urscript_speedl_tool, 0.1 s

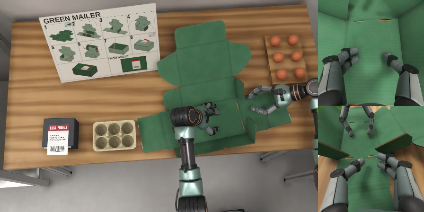R 372 1267 395, -82 57 -5, -11 -6 99, 27, tips 0 -23 146, 12 22 147, -12 22 146. L 221 1299 337, 59 79 17, 15 9 -98, 56, tips 0 37 146, 12 -36 147, -12 -36 147. Base. Camera 1322, 0 96 29, 100 0 0

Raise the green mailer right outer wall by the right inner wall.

speedl(in_tool([-0.033, -0.003, -0.039, 0.02, -0.14, 0.54]), a=5) # right
rq_move(199) # right
set_thumb([0.000, -0.009, 0.000]) # right
set_index([0.000, 0.000, 0.000]) # right
set_middle([0.000, 0.000, 0.000]) # right
speedl(in_tool([0.000, 0.000, 0.000, 0.00, 0.00, 0.00]), a=5) # left
rq_move(136) # left
set_thumb([0.000, 0.000, 0.000]) # left
set_index([0.000, 0.000, 0.000]) # left
set_middle([0.000, 0.000, 0.000]) # left
set_base([0.000, 0.000, 0.00])
